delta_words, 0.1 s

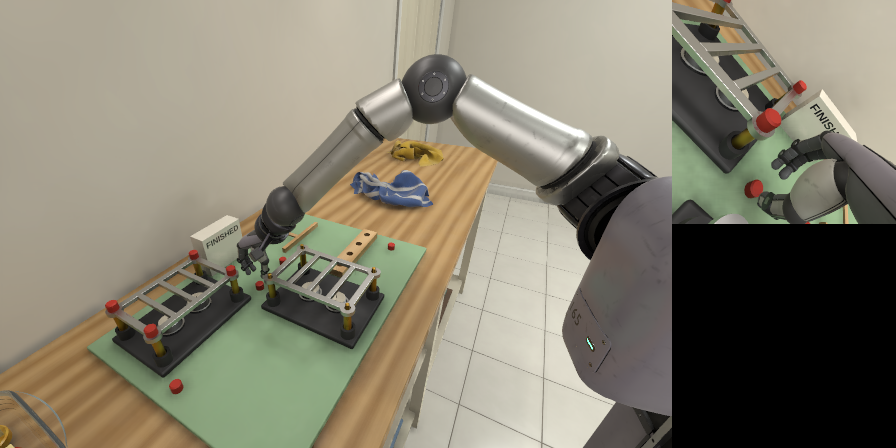R -180 438 541, 1 100 0, -84 1 54, 25, tips 13 21 104, 20 58 106, 5 58 106, -9 34 55. Base. Camera 497, -1 51 86, 100 2 0

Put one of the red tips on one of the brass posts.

R down 4 open 1t500500500i500501500m500501500r500500500 B500500500
